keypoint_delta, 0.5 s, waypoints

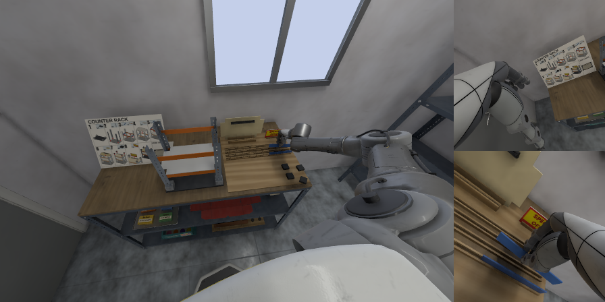R 345 690 701, 0 100 4, -14 -4 99, 0, tips 17 43 134, 24 58 135, 6 57 135, -11 55 131. L -593 166 193, 0 100 0, 39 0 -92, 104, tips 9 10 133, 25 -112 135, 7 -113 135, -11 -113 131. Base. Head -23 47. Camera 1600, 0 73 68, 100 0 0

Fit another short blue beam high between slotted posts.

R501476491499499500499499500t502516494i499492497m500495497r500499500 L500500500500500500500500500 B500500500 E499500
